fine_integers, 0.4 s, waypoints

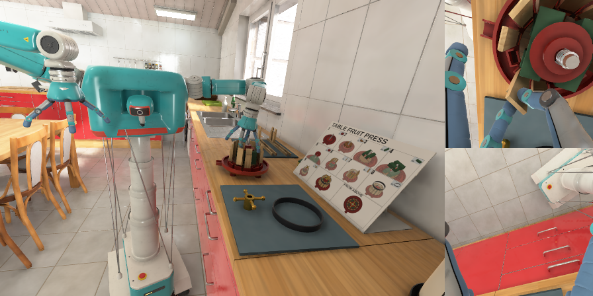R 372 -240 246, 1 0 -100, -13 99 0, 126, tips 0 -95 108, 95 0 109, 0 95 109, -93 0 110. L 412 355 150, -11 -10 -99, -53 85 -3, 2, tips 0 7 123, 77 0 122, 0 -9 123, -77 0 122. Base. Camera 1104 -155 416, -81 48 -32, 49 87 8
37206,-24003,24558,-1975,31286,4,12610,0,-9457,10774,9493,0,10875,0,9514,10863,-9279,0,11012,41158,35490,15000,8225,-28881,1023,208,0,662,12267,7657,0,12170,0,-885,12301,-7651,0,12175,0,0,0

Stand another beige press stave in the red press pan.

37236,-24033,24541,-1974,31291,8,12610,0,-9465,10768,9523,0,10850,0,9484,10888,-9484,0,10825,41094,35437,13911,8216,-28877,1004,0,0,-912,11167,7729,0,12128,0,1504,10609,-7722,0,12134,2,1,1
